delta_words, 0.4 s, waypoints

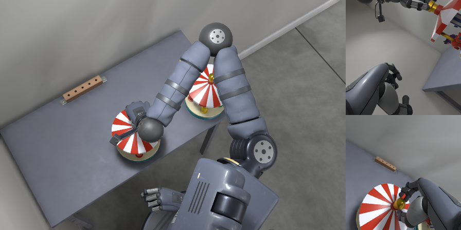R -75 1190 418, 0 100 0, -39 0 92, 28, tips 12 24 123, 25 70 125, 6 64 124, -10 43 56, -22 41 52. L -36 1286 171, -79 60 -15, 62 75 -24, 25, tips 16 -19 107, 17 -75 107, 6 -43 74, -10 -40 66, -21 -39 59. Base. Camera 2216, 4 94 35, 100 -4 0

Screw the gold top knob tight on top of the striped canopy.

R right 1 away 1 ccw 45 open 8t504500502i498499500m501508502r500497509l500498508 L right 0 close 1t500499500i500500500m500500499r500500500l500500500 B500500500
